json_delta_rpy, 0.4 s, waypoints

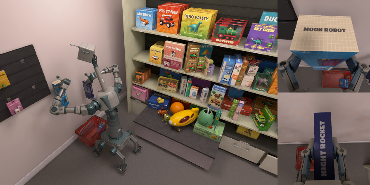R 578 -171 889, 67 0 -74, 2 -100 1, 34. L 610 197 1043, 83 0 -56, 1 -100 1, 92. Base. Camera -1070 1096 2153, 44 -68 -59, -84 -54 0

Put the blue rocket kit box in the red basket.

{"right": {"position": {"x": -17.6, "y": 30.3, "z": -94.2}, "rotation": {"roll": 0.1, "pitch": 0.5, "yaw": 1.2}, "grip": 0.32}, "left": {"position": {"x": -5.9, "y": -3.4, "z": -23.7}, "rotation": {"roll": -0.1, "pitch": -0.2, "yaw": 0.0}, "grip": 0.90}, "base": {"forward": -0.1, "left": 0.0, "turn_left": 0.0}}
